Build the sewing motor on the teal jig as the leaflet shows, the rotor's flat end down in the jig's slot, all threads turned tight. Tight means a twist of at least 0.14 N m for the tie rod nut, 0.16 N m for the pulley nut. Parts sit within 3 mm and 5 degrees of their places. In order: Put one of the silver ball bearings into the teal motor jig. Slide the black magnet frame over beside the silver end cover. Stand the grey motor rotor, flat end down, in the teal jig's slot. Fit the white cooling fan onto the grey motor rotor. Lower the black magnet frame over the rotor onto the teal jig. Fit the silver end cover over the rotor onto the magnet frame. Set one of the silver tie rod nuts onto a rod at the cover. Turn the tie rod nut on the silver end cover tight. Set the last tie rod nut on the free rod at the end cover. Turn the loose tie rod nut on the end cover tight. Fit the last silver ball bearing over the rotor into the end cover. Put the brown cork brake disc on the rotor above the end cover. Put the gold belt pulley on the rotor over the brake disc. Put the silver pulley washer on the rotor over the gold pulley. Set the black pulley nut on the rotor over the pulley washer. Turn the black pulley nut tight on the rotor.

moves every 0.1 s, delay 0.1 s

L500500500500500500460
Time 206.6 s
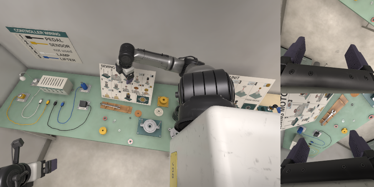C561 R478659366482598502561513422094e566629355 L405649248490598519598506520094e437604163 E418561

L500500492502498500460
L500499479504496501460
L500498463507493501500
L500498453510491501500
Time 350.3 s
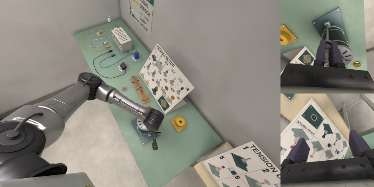C561 R620659175512598514401513498094e558629111 L514685295500600500405501531012e442623331 E545561

L500500499500559500500
L500500500500559500500
L500500500501559500500e512482510
L500500500501558500500
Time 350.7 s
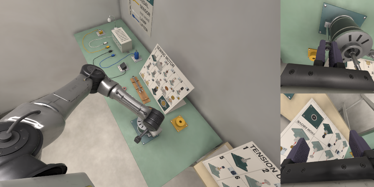C561 R620659175512598514401513498094e558629111 L514685295500600499464501593012e447615335 E545561

L500500500500559500500
L500500500500559500500
L500500500500559500500e515481506
L500500500501559500500
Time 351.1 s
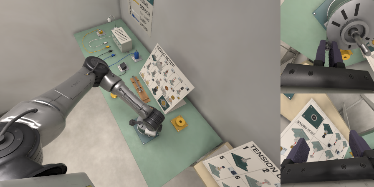C561 R620659175512598514401513498094e558629111 L514685295500600499548500588012e452607338 E545561

L500500500501559500500
L500500500500558500500
L500500500500559500500e518480503
L500500500501559500500
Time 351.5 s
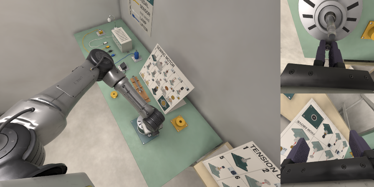C561 R620659175512598514401513498094e558629111 L514685295500600499598500519012e459600340 E545561

L500500500501559500500
L501500500500559500500
L501500500500559500500
L501500500500559500500e521479498
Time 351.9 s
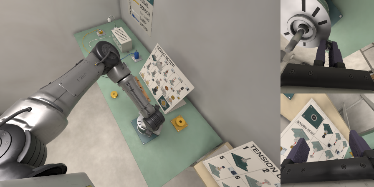C561 R620659175512598514401513498094e558629111 L514685295500600500577500436012e466591341 E545561

L501500499500555500500
L501500499500534500500
L501500499500512500500
hold
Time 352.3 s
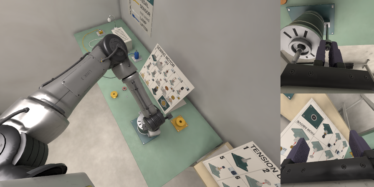C561 R620659175512598514401513498094e558629111 L514685295500600500525500403012e471586340 E545561

hold
L501500499500500499510
L501500499500500499508
hold
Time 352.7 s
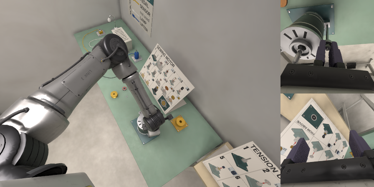C561 R620659175512598514401513498094e558629111 L514685295500600500524500403012e471586340 E545561

hold
hold
hold
L500500500500496500500
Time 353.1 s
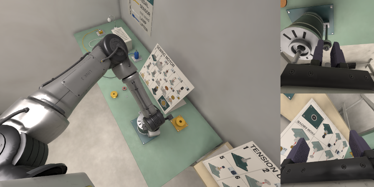C561 R620659175512598514401513498094e558629111 L514685294500600500524500403020e471586340 E545561

L500501500499477500500e482517503
L499501501499456500500
L498502501500446501500
L500501501500444500500
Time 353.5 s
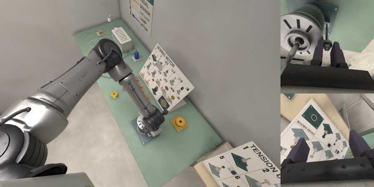C561 R620659175512598514401512498094e558629111 L514686295500600499571500429020e464594341 E545561

L500500500500444500500
L499500500500444500500
L500500500500444500500
L500500500500444500500
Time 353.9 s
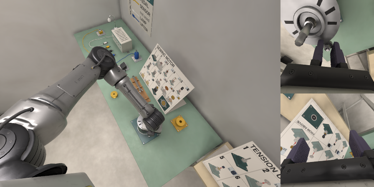C561 R620659175512598514401513498094e558629111 L514686295500600499600500505020e456602340 E545561

L500500500500444500500e488516496
L500501500500444500500
L500500500500444500500
L500500500500444500500
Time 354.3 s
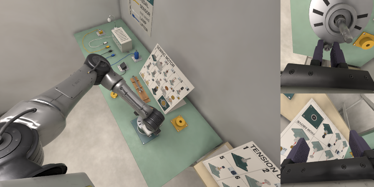C561 R620659175512598514401513498094e558629111 L514685295500600500563500578020e450610338 E545561

L500500500500444500500e490515493
L500501500500443500500
L500500500500444500500
L500500500500444500500
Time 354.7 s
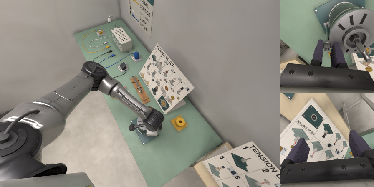C561 R620659175512598514401513498094e558629111 L514686295500600500484500599020e445617334 E545561

L500500500500444500500e491515492
L500501500500444500500
L500500500500444500500
L500500500500448500480
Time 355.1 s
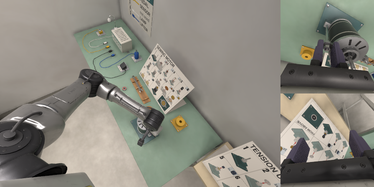C561 R620659175512598514401513498094e558629111 L514686295500600500416500555020e441624330 E545561

L500500500500467500500
hold
L500500500500498499500
hold
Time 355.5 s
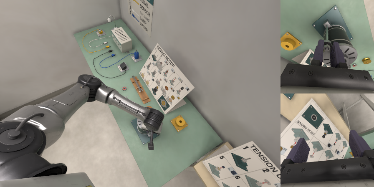C561 R620659175512598514401513498094e558629111 L514686295500600500404500528013e440627328 E545561

hold
L499500500500504501500
L499500500500524501500e506490507
L499500500500545500500
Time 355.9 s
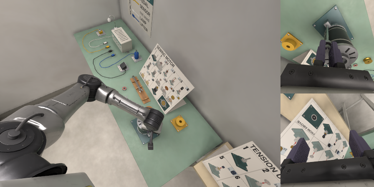C561 R620659175512598514401513498094e558629111 L514686295500600500409500541012e441626329 E545561

L499500500500555500500
L499500500500557500500e511482512
L499500500500557500500
L499500500500557500500
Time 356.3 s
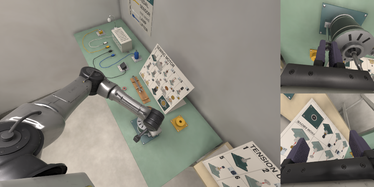C561 R620659175512598514401513498094e558629111 L514686295500600499468501595012e445618334 E545561

L499500500501556500500
L499500500501556500500e513482508
L499500500500557500500
L499500500500556500500
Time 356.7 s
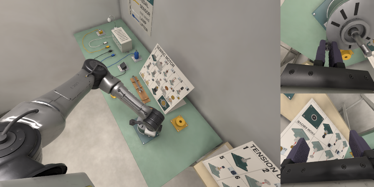C561 R620659175512598514401513498094e558629111 L514686294501600499550500587012e449611337 E545561

L499500500501556500500
L499500500501557500500e516480506
L500500500501557500500
L500500500500556500500
